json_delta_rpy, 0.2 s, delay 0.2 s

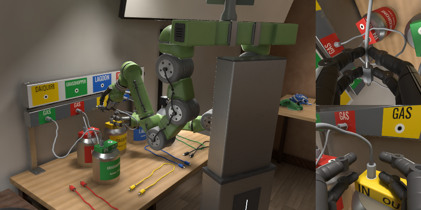R 612 247 220, 58 82 0, 82 -58 3, 34, tips 18 -25 147, 18 25 147, -18 25 147, -18 -25 147. L 434 361 348, 58 28 -77, -81 7 -58, 3, tips 19 6 148, 18 -13 148, -18 -14 146, -18 14 146. Base. Camera -869 777 767, 84 -45 -28, -46 -89 4

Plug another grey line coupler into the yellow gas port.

{"right": {"position": {"x": -16.7, "y": -25.9, "z": 14.6}}, "left": {"grip": 0.00}}
